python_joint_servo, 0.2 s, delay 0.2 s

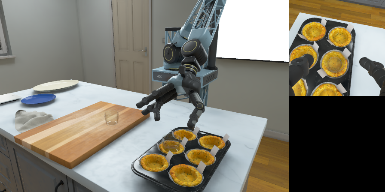R joints -68 39 -44 112 138 4 -16, 759 360 142, 71 9 -70, 15 -99 3, 93, tips 0 -59 175, 30 124 157, 0 57 178, -30 124 157. Torso joints 573. Camera 1339 657 428, -77 -56 -30, -58 81 -1
arm.servo_j([-1.183, 0.683, -0.771, 1.959, 2.417, 0.076, -0.284])
arm.gripper.move(0.093)
arm.move_thumb(0.000, -0.059, 0.175)
arm.move_index(0.030, 0.124, 0.157)
arm.move_middle(0.000, 0.057, 0.178)
arm.move_ring(-0.030, 0.124, 0.157)
torso.move(0.573)

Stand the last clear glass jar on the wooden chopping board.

arm.servo_j([-1.187, 0.686, -0.776, 1.960, 2.419, 0.083, -0.284])
arm.gripper.move(0.090)
arm.move_thumb(0.000, -0.056, 0.175)
arm.move_middle(0.000, 0.055, 0.178)
